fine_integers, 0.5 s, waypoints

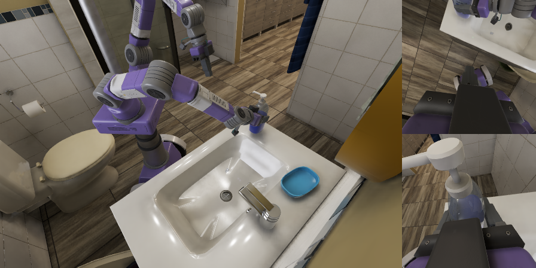R 663 -121 110, 57 65 -50, 75 -66 -1, 61. L 426 -44 282, 25 -17 -95, -54 -84 1, 0. Camera 492 -807 701, -11 68 -72, 99 9 -7
66318,-12110,10959,-21995,-9812,-12678,6125,42565,-4447,28231,28901,-8429,4428,0

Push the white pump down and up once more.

67268,-10749,10059,-21949,-9898,-12773,5135,37941,6131,30136,29809,-7539,2755,0
